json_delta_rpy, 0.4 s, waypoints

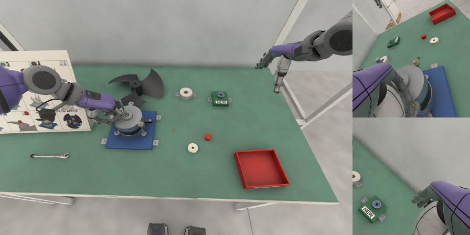R 527 -265 209, 0 0 -100, 97 23 0, 96, tips 15 -12 123, 21 106 124, 4 106 125, -13 107 122. L 387 258 92, -7 3 -100, -44 90 6, 0, tips 18 -35 106, 19 -55 108, 6 -45 62, -10 -43 56. Base. Head 4 55. Camera 115 5 536, 57 4 -82, 8 -100 0

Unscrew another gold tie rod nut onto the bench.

{"right": {"position": {"x": 0.2, "y": 0.3, "z": 0.0}, "thumb": {"thumb_x": -0.1, "thumb_y": 0.1, "thumb_z": 0.0}, "index": {"index_x": 0.0, "index_y": -0.1, "index_z": 0.0}, "middle": {"middle_x": 0.0, "middle_y": -0.1, "middle_z": 0.0}, "ring": {"ring_x": 0.0, "ring_y": -0.2, "ring_z": 0.1}}, "left": {"position": {"x": -1.1, "y": 2.5, "z": -0.4}, "rotation": {"roll": 0.0, "pitch": -0.1, "yaw": 33.7}, "thumb": {"thumb_x": 0.0, "thumb_y": -5.4, "thumb_z": -2.6}, "index": {"index_x": 1.1, "index_y": 6.4, "index_z": -3.6}, "middle": {"middle_x": 0.0, "middle_y": -0.1, "middle_z": -0.1}, "ring": {"ring_x": 0.0, "ring_y": 0.3, "ring_z": 0.3}}}
